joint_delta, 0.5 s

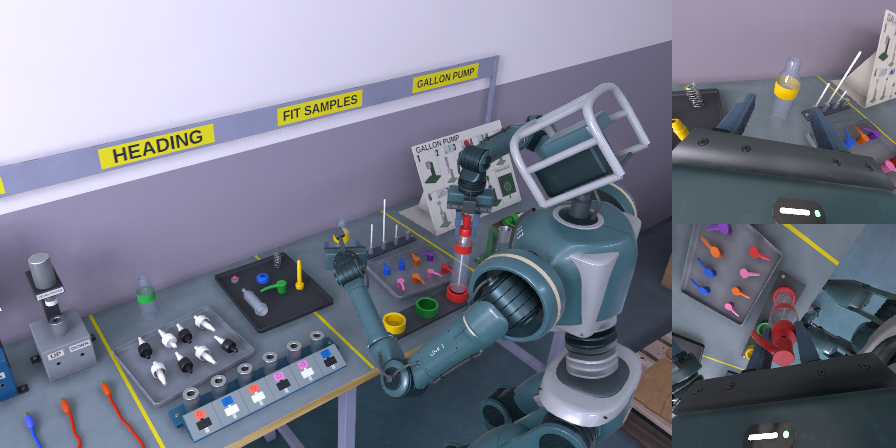R joints 109 34 -88 123 111 -92 151, 325 -87 222, 0 0 -100, -88 -47 0, 30. L joints 30 20 -25 93 -121 40 -26, 618 68 126, 69 -68 -24, -70 -71 0, 76. Torso joints 346. Base. Camera -304 1161 1052, 56 -65 -51, -75 -66 0

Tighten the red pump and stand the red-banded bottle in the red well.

R474502479517462522507494 B500500500
